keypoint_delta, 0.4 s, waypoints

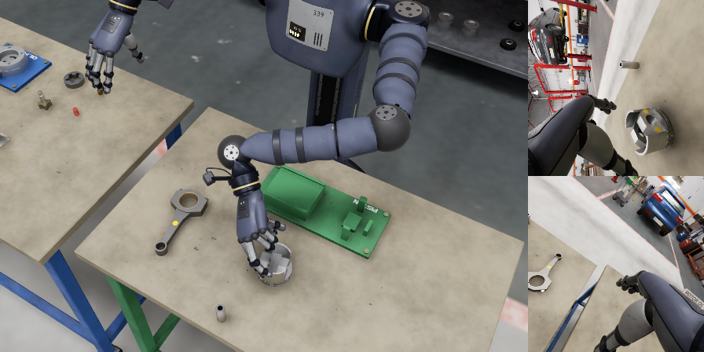R -313 800 937, 0 100 0, -54 0 -84, 96, tips 15 -12 123, 21 106 124, 4 106 125, -13 107 122, -28 104 102. L 23 995 600, 63 74 -21, 32 0 95, 96, tips 15 12 123, 23 -106 124, 6 -106 125, -10 -40 66, -21 -39 60. Camera 1089, 0 78 63, 100 0 0

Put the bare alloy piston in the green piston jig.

R500500500 L500563500500500500500500501t500500500i500500500r500499500l500500500
